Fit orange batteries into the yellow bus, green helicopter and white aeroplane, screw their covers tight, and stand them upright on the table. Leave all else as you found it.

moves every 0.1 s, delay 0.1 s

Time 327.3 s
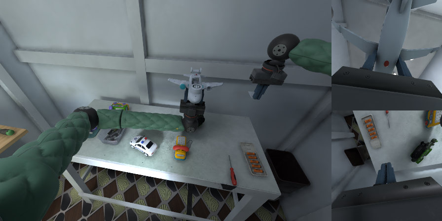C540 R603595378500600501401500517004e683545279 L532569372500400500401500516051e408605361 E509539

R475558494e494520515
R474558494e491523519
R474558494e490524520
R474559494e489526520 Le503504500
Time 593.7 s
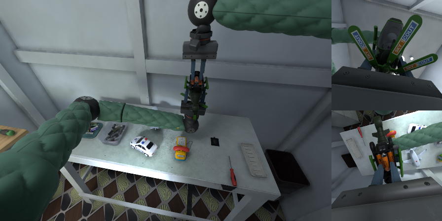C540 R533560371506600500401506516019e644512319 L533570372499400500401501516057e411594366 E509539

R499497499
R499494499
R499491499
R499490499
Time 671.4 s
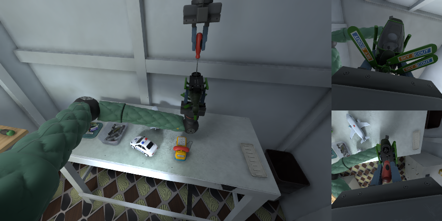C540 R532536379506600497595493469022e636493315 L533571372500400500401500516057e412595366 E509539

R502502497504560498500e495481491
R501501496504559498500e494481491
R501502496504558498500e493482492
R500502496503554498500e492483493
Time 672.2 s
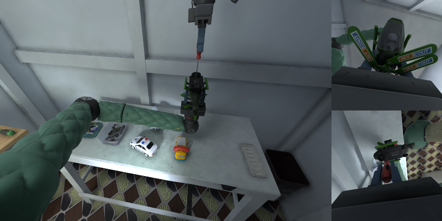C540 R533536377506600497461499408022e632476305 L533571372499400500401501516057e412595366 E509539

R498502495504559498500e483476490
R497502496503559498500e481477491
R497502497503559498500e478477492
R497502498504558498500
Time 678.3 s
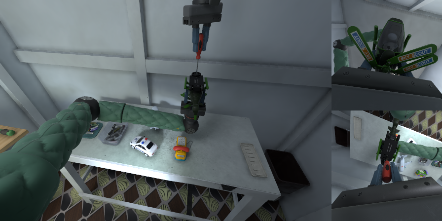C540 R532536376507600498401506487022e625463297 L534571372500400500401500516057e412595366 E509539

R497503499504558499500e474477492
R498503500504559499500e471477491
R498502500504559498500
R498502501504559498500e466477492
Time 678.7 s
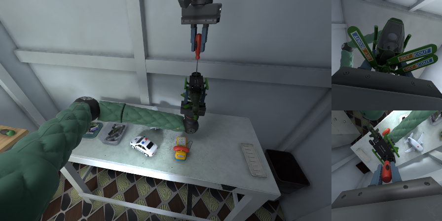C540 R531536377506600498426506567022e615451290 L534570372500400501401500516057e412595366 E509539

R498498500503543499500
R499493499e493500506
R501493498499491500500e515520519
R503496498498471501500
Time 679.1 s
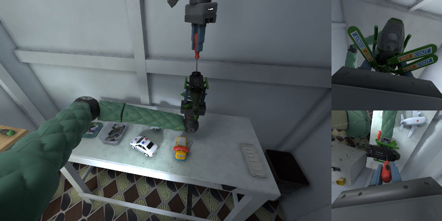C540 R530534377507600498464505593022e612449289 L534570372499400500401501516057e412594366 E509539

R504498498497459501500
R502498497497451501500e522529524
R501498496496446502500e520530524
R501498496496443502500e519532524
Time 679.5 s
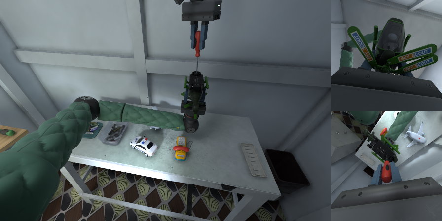C540 R531534377507600498415507553022e622460295 L533570372499400500401501516057e411594366 E509539

R502498497496441501500e518534525
R503499499496441501500e515534524
R503499500496443501500
R502499500496446501500e510530521
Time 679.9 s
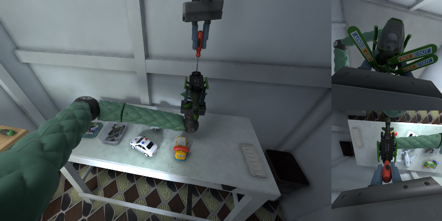C540 R532534376507600497405505468022e631473303 L533570372499400500401501516057e412594366 E509539

R501498500497451501500e504518514
R500498500497450501500e503517514
R500498500496446501500e504524517
R500499502496443501500e504529520
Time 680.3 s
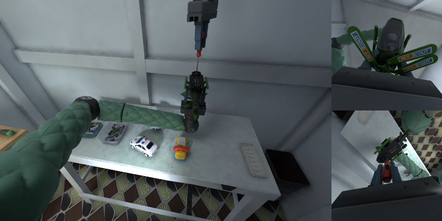C540 R533534377507600498454501411022e634480307 L533570372499400500401501516057e412594366 E509539

R500499502496442502500e504530520
R499499502496442502500e503528520
R499499501496441501500
R498499501497442501500e499527519
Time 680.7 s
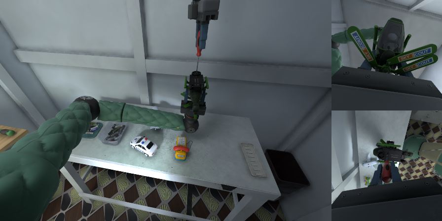C540 R533534378506600497539495408022e636491313 L533570372499400500401501516057e412594366 E509539

R497499500496442501500e498525517
R496499500496442501500e497525517
R496499500496442502500e496525517
R496499499496441502500e497526516
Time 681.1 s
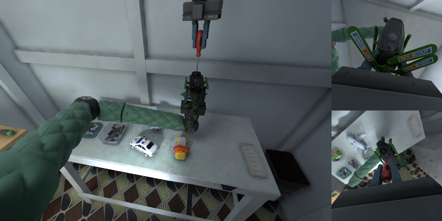C540 R532534379507600497595493470022e636500319 L533570372499400500401501516057e412594366 E509539

R497499498496441501500e497525515
R497499498497453501500e496518512
R498498498498471501500e497507506
R499498498499488500500
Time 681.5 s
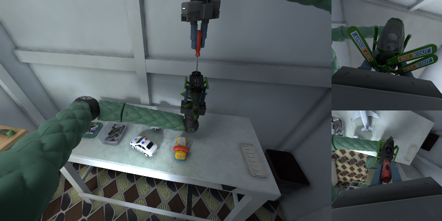C540 R531534379507600497590495544022e636505322 L533570372499400500401501516057e412594365 E509539

R499498498500496500500
hold
hold
hold
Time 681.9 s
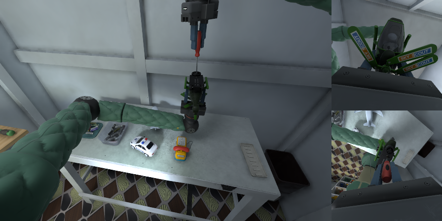C540 R531534379507600497587495550022e636505322 L533570372499400500401501516057e412594366 E509539

hold
R500504498501503500500e501504501
R501509498501506500500e502505501
R501507499501509500500e501505502
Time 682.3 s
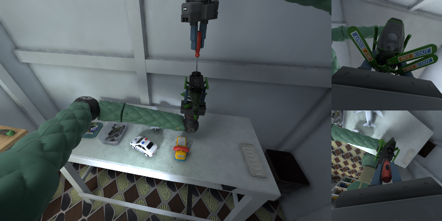C540 R531536379507600498588495547022e636505321 L533570372500400500401500516057e412594365 E509539

R500504499501511500500e499503502
R500503499501516500500e498500501
R501502499501522499500
R501502498502530499500
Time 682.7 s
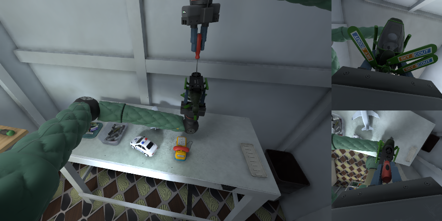C540 R532536379506600498596495528022e637503320 L533571372500400501401500516057e412595365 E509539

R501502498503534499500e498495499
R501503498502528499500
R501503498501520499500
R500503499501514499500
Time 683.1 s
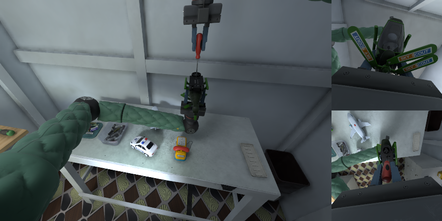C540 R532536379506600498599494485022e637499318 L534571372500400500401500516057e412595366 E509539

R500503499501513499500e497500502
R500503498501514499500
R500502498501515500500
R501502497501524499500e498497500
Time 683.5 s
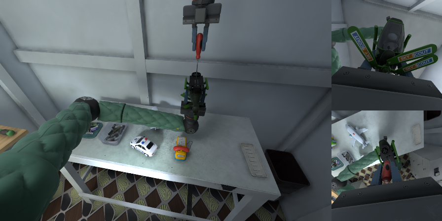C540 R532536379506600498594493466022e637497316 L534571372500400501401500516057e412595365 E509539

R501503497502534499500
R501503497503539499500e497490496
R501503497502540499500
R501502496502540499500e496491497
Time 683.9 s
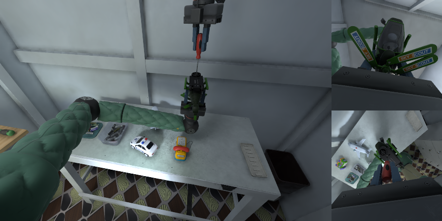C540 R533536378506600498566495425022e637491313 L533571372500400501401501516057e412595365 E509539

R500503496503540499500e494489497
R500503496503539499500e494489497
R500502496502540499500e493490498
R500503497502540499500e493490498
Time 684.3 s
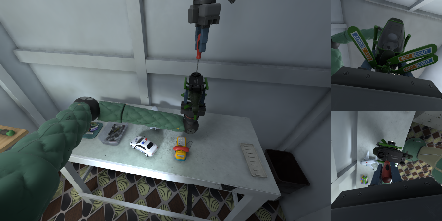C540 R533536378506600498513497401022e636484309 L533571372499400501401501516057e412595366 E509539

R499503497502541499500
R498503496502540499500e491488497
R498503496502540498500e489486496
R498502496502539498500e489488498
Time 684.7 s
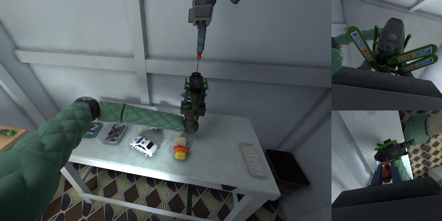C540 R533536377506600498455501411022e633477304 L533571372499400501401501516057e412595365 E509539

R498502497502538499500e490489498
R499503497502529499500
R499503498501520499500
R499503498500515500500
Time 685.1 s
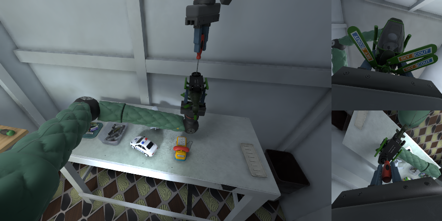C540 R533536376506600498419504442022e631471301 L534571372500400501401500516057e412595366 E509539

R499503498501514500500
R499503498501513499500e493498503
R499502498501515499500
R498502498501524499500e489493502
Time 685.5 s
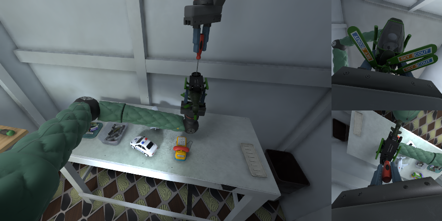C540 R533536376506600498409505459022e629468299 L533571372500400501401501516057e412595366 E509539

R498503498502532499500
R498503498502529499500e488491500
R499503498501519500500
R499503498501515500500
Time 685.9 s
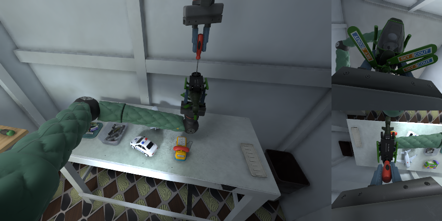C540 R532536376506600498400506497022e626463297 L534571372500400501401500516057e412595366 E509539

R499503499501513499500
R499503499500513499500e490497505
R499503499500515500500
R498502498502524499500
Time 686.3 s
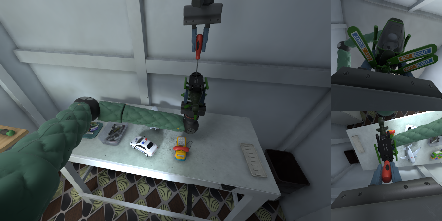C540 R532536376506600498402506517022e623460295 L534571372500400501401501516057e412595366 E509539

R498503498502532499500
R498503499502529499500
R499503499501519500500e497507511
R499503499501514500500e501511513
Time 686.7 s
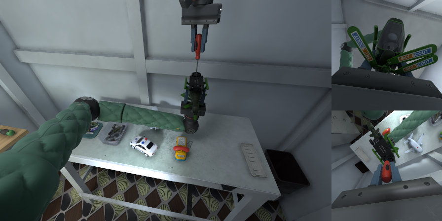C540 R531536376507600498416507553022e620457293 L534571372500400501401501516057e412595366 E509539

R501503500501514500500
R500503499500514500500
R499502498501515500500
R498502498502524499500e498507512
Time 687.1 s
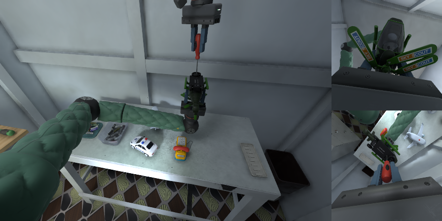C540 R531536377506600498428506569022e619456292 L534571372500400501401500516057e412595366 E509539

R498502499502532499500
R500503501501525500500
R500499498500494500500e500507509 L500498499500500500500
hold
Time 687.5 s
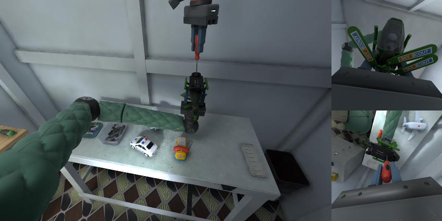C540 R531536377506600498454505589022e619456293 L534571372500400501401501516057e412595366 E509539

hold
hold
hold
R500502500499502500500
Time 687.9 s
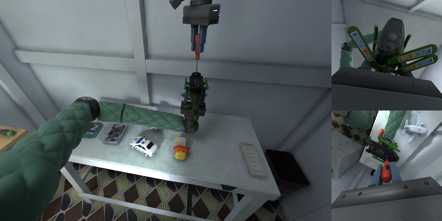C540 R531536376507600499444505583022e619456293 L534571372500400501401501516057e412595366 E509539

R501505501499506501500
R501505501500515500500e500510513
R500502500501522499500e500510513
R500496500501517500500
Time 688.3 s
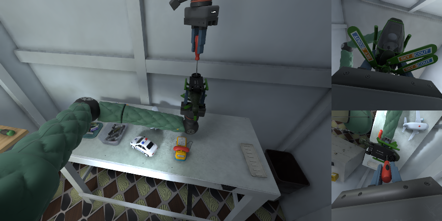C540 R531537377506600497461505592022e620458295 L534572372500400501401500516057e412595365 E509539

R499491499500502500500
R500491497499477501500
R501495496498454501500e516527520
R503499497496444502500e518532523
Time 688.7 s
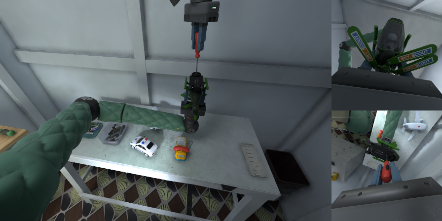C540 R531535377506600498436506576022e624463297 L534571372499400501401501516057e412595366 E509539

R503499497496442502500
R503498498496442502500e515532522
R503498498497442501500
R501498498497448501500e508527519
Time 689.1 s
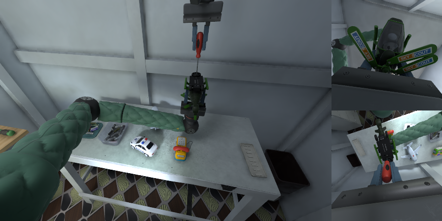C540 R532535377506600497400506500022e632475304 L533571372500400501401500516057e412595365 E509539

R501499498497451501500e504518513
R501498499497450502500e503518512
R502498500497447502500
R502499502497442501500e505529520
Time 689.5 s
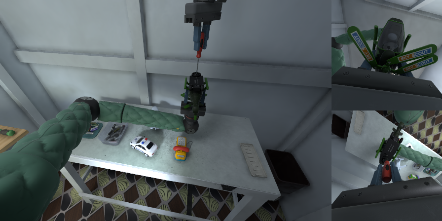C540 R533534377506600497427502431022e635482308 L534570372500400501401501516057e412595366 E509539

R501500502496441501500
R500499501496443501500e502527518
R500499501497444502500e501526516
R499498501497445502500
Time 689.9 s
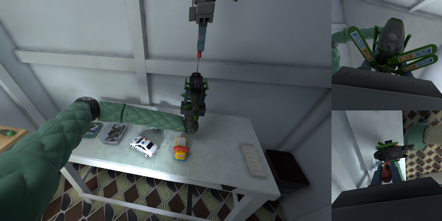C540 R534535378506600497506496400022e637492313 L534571372500400501401500516057e412595365 E509539

R498498501497445502500e498525517
R497499501497444502500
R497499501497444501500e496523516
R497499501497444501500
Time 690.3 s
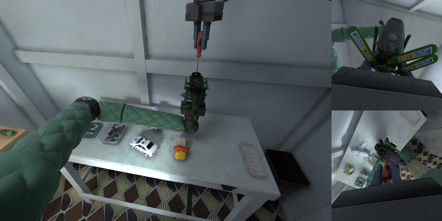C540 R533535379506600497578493437022e637502319 L533571372500400501401500516057e412595365 E509539

R496498500497444502500e495522515
R496499499497444502500e495522514
R496499498497444501500e494522514
R497499498497448501500e494521513
